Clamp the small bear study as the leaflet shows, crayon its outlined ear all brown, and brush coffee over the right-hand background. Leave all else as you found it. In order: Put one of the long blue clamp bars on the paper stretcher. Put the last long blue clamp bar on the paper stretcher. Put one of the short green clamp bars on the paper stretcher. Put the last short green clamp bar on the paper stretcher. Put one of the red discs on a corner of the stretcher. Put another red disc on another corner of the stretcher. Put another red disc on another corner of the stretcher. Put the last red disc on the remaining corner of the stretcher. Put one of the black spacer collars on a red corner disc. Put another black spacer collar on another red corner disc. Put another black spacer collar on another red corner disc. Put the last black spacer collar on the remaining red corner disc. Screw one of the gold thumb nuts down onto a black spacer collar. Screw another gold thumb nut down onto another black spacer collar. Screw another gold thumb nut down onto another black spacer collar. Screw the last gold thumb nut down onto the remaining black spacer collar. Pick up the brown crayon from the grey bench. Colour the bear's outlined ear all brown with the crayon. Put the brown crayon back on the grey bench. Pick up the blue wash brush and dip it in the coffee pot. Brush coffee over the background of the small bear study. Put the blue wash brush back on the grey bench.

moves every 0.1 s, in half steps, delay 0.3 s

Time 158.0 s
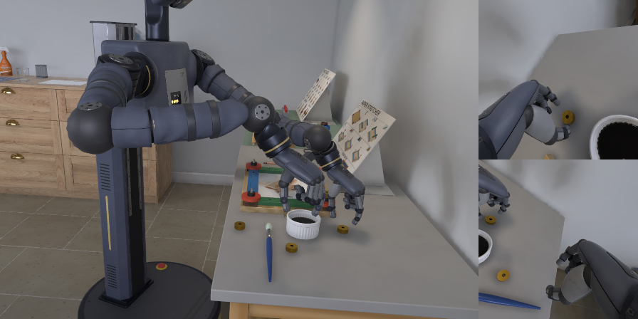C518 R537586439500600500597500475027t515517624i515576626m507543574r490540566l479539560e435544426 L576613486500600500417500556028t515483624i515424626m506456574r490460566l479461560e528570576

L500532500e505494503
L502536501e505494503
L500532500e503494502
L501518503e503496502
hold
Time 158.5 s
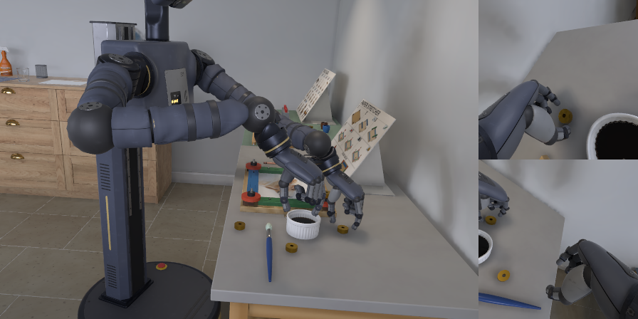C518 R537586439500600500597500475027t515517624i515576626m507543574r490540566l479539560e435544426 L576617486500600500417500556028t515483624i515424626m506456574r490460566l479461560e529569576

L500500500
hold
Lt500496500i500505500
Lt500495500i500506500
Lt500495500i500506500
Lt500496500i500506500
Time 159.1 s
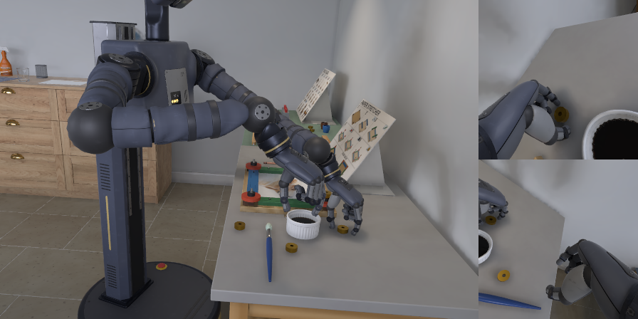C518 R537586439500600500597500475027t515517624i515576626m507543574r490540566l479539560e435543426 L576621486500600500417500556027t515483624i515424626m506456574r490460566l479461560e529568577

Lt500496500i500506500
Lt500496500i500507500
Lt500496500i500507500
Lt500499500i500502499
Lt500495499i501507498r500500499l500500499
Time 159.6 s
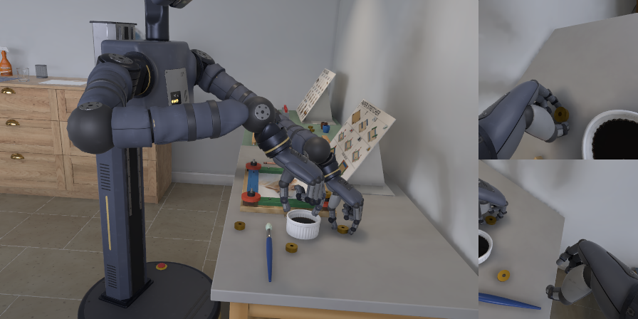C518 R537586439500600500597500475027t515517624i515576626m507543574r490540566l479539560e435543426 L576621486500600500417500556017t515476624i515432626m506456574r490460566l479461560e529568577

Lt501489497i502512496m500500497r500500497l500500497
L501494503t501485496i502516495
L500462516500498500500m500500497r500500497l501500497
L499426532500494500500m500500497r500500497l501499497
L501414566500490500500m500500497r500500497
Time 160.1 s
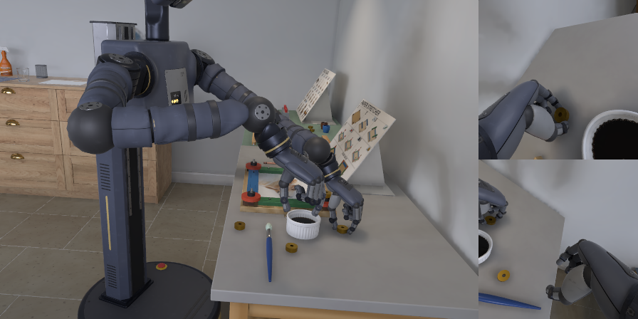C518 R537586439500600500597500475027t515517624i515576626m507543574r490540566l479539560e435543426 L576621486500600500417500556014t515474624i515435626m506456574r490460565l479461559e529568577

L499420595500486500500m500500497r500500497l500500498e536492589
L499434616500482500500m500500497r500500497l500500498e532494603
L499444623502482501500e522496604
L499454627502482501500m500500497r500499498l500499498e513496603
L500462628502480501500e506494606
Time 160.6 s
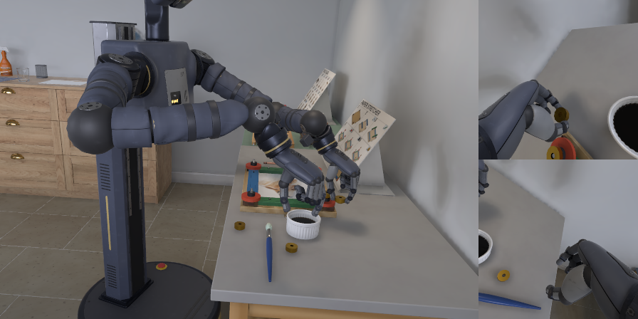C518 R537586439500600500597500475027t515517624i515576626m507543574r490540566l479539560e435544426 L576603502501600499413501548013t516474624i515436625m506456568r490460560l479460554e536567590

L500470633501480503500m500500497r499499499
L500474633501480503500
L499480634502480501500m500499498r500499499l500499499
L499486634502480501500
L499496634502480501500e465480614
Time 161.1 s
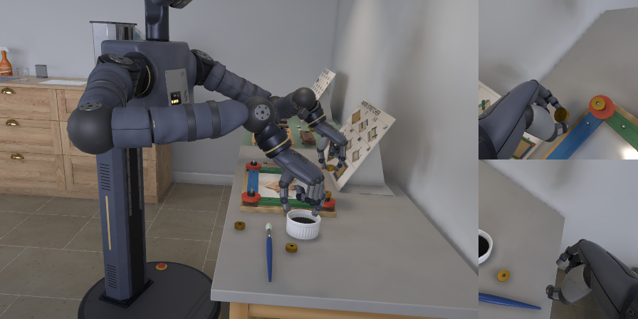C518 R537586439500600500597500475027t515517624i515576626m507543574r490540566l479539560e435544426 L575592536501600499405501532013t516474624i515436625m507456564r490459557l479459552e538566619

L499506634502480501500r499499499e457472614
L498522632502480501500
R500500500 L498538620501482503500
L499554583500488500500
L499558544500494500500
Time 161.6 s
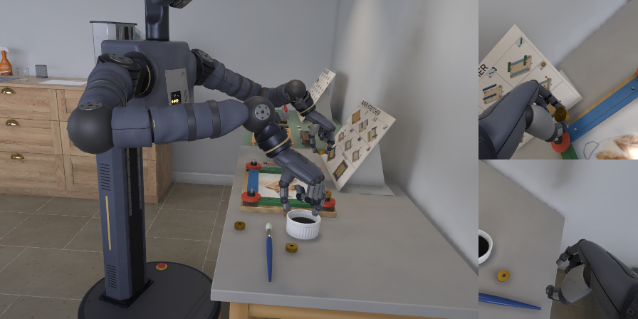C518 R537586439500600500597500475027t515517624i515576626m507543574r490540566l479539560e435543426 L575591572501600500401501514013t516474624i515436625m507455562r490458556l478458551e530562649

L501540517
L501514505
hold
hold
hold
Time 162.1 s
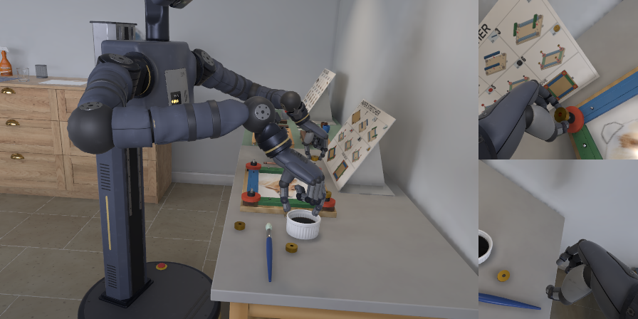C518 R537586439500600500597500475027t515517624i515576626m507543574r490540566l479539560e435544426 L575603588500600500400500507013t516474624i515436625m507455562r490458556l478458551e519559665

hold
L498498499
hold
L498498499
hold
Lt499486497r500499500
hold
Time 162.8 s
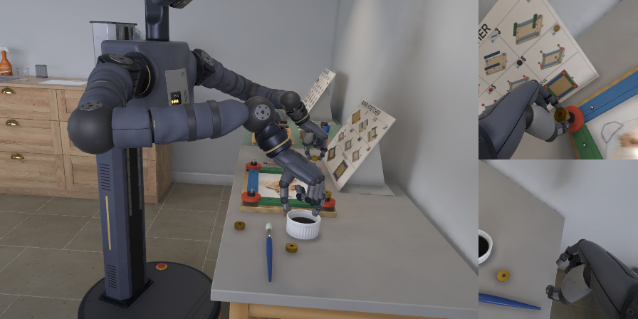C518 R537586439500600500597500475027t515517624i515576626m507543574r490540566l479539560e435544426 L574603588500600500400500507013t516474624i515436625m507455562r490458556l478458551e519559665

L501504498
L503508499
L502512501
L500512500
L498514499
L500512500t501486496
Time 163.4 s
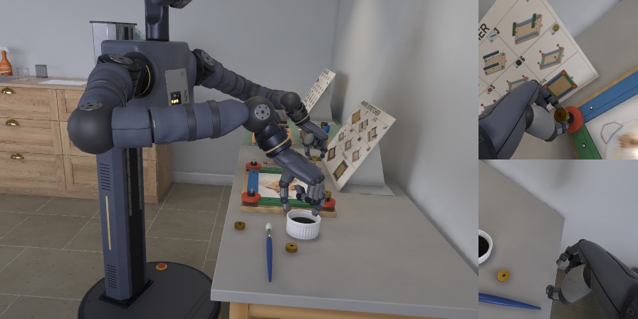C518 R537586439500600500597500475027t515517624i515576626m507543574r490540566l479539560e435544426 L575604588500600500400500507014t514474624i515436625m507455562r490457556l478458551e519560665

L500508500
hold
hold
hold
hold
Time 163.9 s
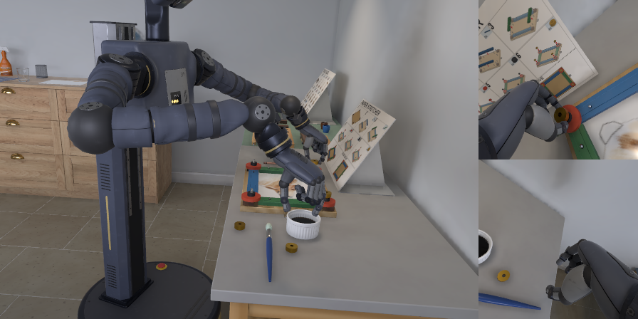C518 R537586439500600500597500475027t515517624i515576626m507543574r490540566l479539560e435544426 L575607588500600500400500507013t514474624i515436625m507455562r490457556l478458551e519561665

hold
L491498499t501493498i501508498
L485496498t500499500i500500501
L482496491t500502500i500499500
L480498486t500505500i501500499
L474500482t500506500i501502498
L467502481t500509500i501499498m500501503r500501502l500501501
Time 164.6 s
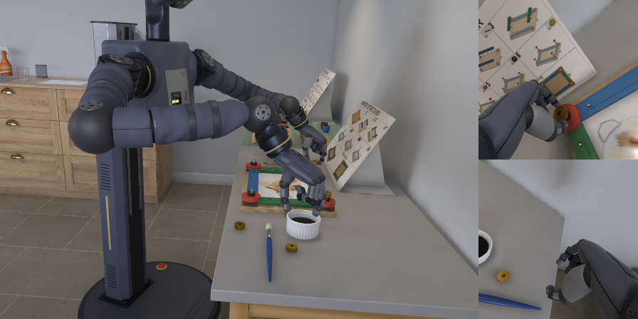C518 R537586439500600500597500475027t515517624i515576626m507543574r490540566l479539560e435544426 L574607587501600500400501507014t514472624i514430627m507455562r490457556l478458551e518561665

L464502490t501506501i501501499m500501506r500502504l500501503
L466500506i501502499r500501503l500501503
L473500521m500500506r500501506l501502506
L485502533i499505499m500500506l500500503
L499502541i499505500r500501505l500499503
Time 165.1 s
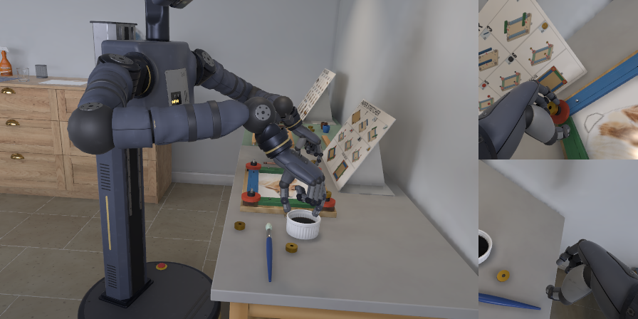C518 R537586439500600500597500475027t515517624i515576626m507543574r490540566l479539560e435544426 L567607584501600500400501507028t515482624i515421625m507456567r490459559l478459553e518563663

L511502544i498501500r500500502l500500502
R502498504 L523504535502496501500i497495501m500500501r500500502
L531504518i497491501l501501502
L532504498i497489502
R501502498 L527502481i498487502
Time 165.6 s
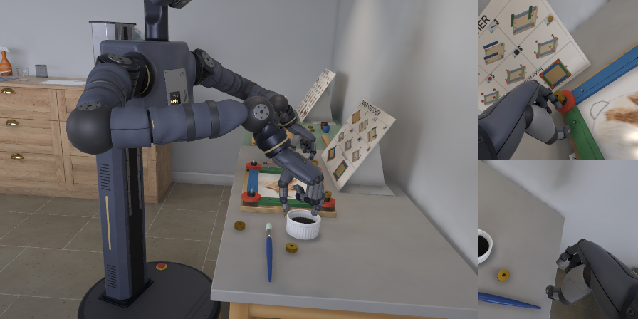C518 R537586439500600500597500475027t515517624i515576626m507543574r490540566l479539560e435544426 L565606591501600500400501507022t515482625i517434624m507456573r490460565l478460558e514558670

L517502468i499488501e521516473
R498502496 L506502459
L492500463
R500500500 L479500476i501503500
L473500491i501505500
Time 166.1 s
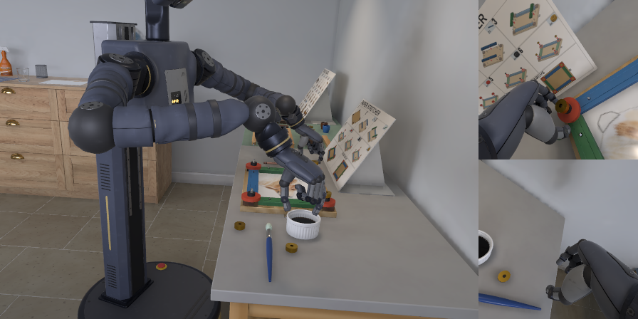C518 R537586440500600499597500475027t515517624i515576626m507543574r490540566l479539560e436544426 L571607589500600500400500506030t515482625i513418626m507456574r490460566l479461560e517559667

L472502504i501506500
L475502515i501508500
L480502530i500510500
L493502543i499511499
L508502549i498509499
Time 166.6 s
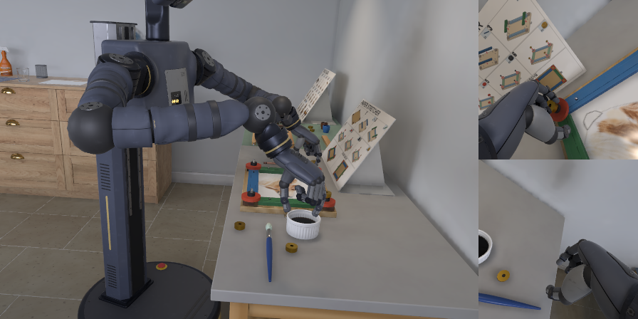C518 R537586439500600500597500475027t515517624i515576626m507543574r490540566l479539560e435544426 L566607584500600500400500507030t515482625i516417626m507456574r490460566l479461560e518562664

R501498505 L523502539i498500500
L529504522i497495501
R501502498 L531502500i497492501
L530502485i497490501
L522500471i498489501
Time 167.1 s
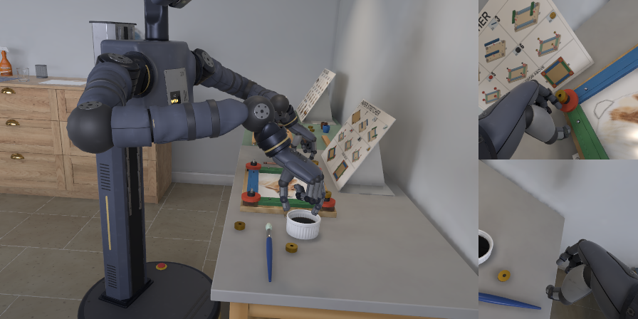C518 R537586440500600499597500475027t515517624i515576626m507543574r490540566l479539560e435544426 L566607592500600500400500507022t515482625i517435624m507456574r490460566l479461560e514557670

L508500458i499489501
R499502495 L494500455i500496500
L482500464
R500498500 L473500484i502504500
L471500501i501505500
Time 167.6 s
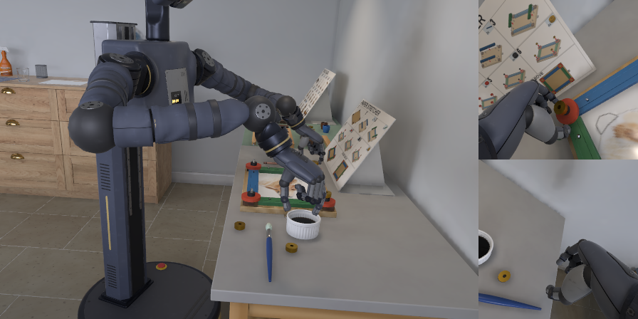C518 R537586440500600499597500475027t515517624i515576626m507543574r490540566l479539560e435543426 L571607587500600501400500506030t515482625i513418626m507456574r490460566l479461560e517561666

L476502516i501506500
R499500502 L482500526i500507499
R499500502 L491500539i499508499
R500498504 L505502547i498509499
L520502545
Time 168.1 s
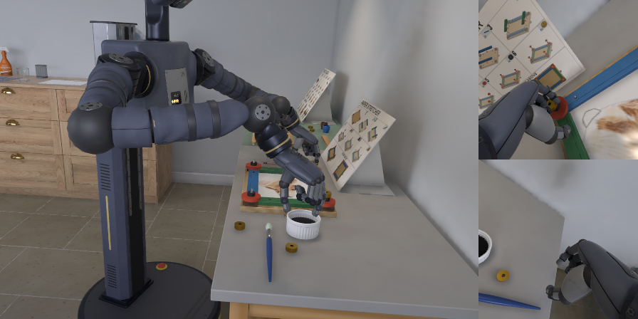C518 R537586439500600500597500475027t515517624i515576626m507543574r490540566l479539560e435543426 L565607584500600500400500507030t515482625i517419626m507456574r490460566l479461560e518563664

L529504526i497496500
L532504505i497493501
R500502496 L530502488i497491501e516506484
L523500474i498489502
R499500497 L514500462i498490501
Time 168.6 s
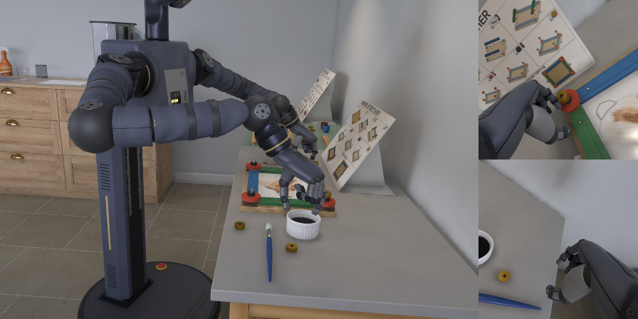C518 R537586440500600499597500475027t515517624i515576626m507543574r490540566l479539560e436544426 L567607593500600500400500506022t515482625i516434624m507456574r490460566l479461560e514557671

L499500455i500495500
R498502496 L485500463i501501500
L476498478i501504500
R501498503 L473500495i501505500
L472500511i501508500
